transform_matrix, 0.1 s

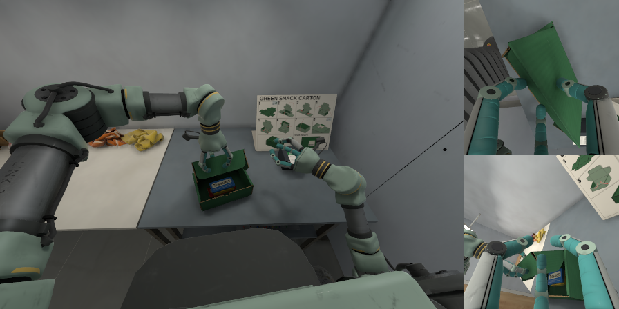R 504 -240 1030, 81 58 -8, -7 -4 -100, 32, tips 0 -24 147, 21 13 146, -20 12 146. L 489 -1 988, -8 -1 -100, 97 22 -8, 56, tips 0 36 147, 30 -19 147, -30 -19 147. Base. Head -8 46. Camera 105 -13 1433, 68 -9 -72, -14 -99 0
right matrix: 0.586 -0.073 0.807 0.504 -0.810 -0.043 0.585 -0.240 -0.008 -0.996 -0.085 1.030; gripper: 0.032; thumb: 0.000 -0.024 0.147; index: 0.021 0.013 0.146; middle: -0.020 0.012 0.146
left matrix: -0.218 0.973 -0.076 0.489 0.976 0.218 -0.006 -0.001 0.010 -0.076 -0.997 0.988; gripper: 0.056; thumb: 0.000 0.036 0.147; index: 0.030 -0.019 0.147; middle: -0.030 -0.019 0.147
base: 0.000 0.000 0.000
head: -0.138 0.804

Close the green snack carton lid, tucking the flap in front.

right matrix: 0.586 -0.074 0.807 0.504 -0.810 -0.043 0.584 -0.241 -0.008 -0.996 -0.085 1.030; thumb: 0.000 -0.024 0.146; index: 0.021 0.012 0.146; middle: -0.020 0.011 0.146
left matrix: -0.211 0.955 0.208 0.460 0.977 0.205 0.054 -0.008 0.009 0.215 -0.977 0.961; thumb: 0.000 0.035 0.147; index: 0.032 -0.018 0.148; middle: -0.032 -0.018 0.147
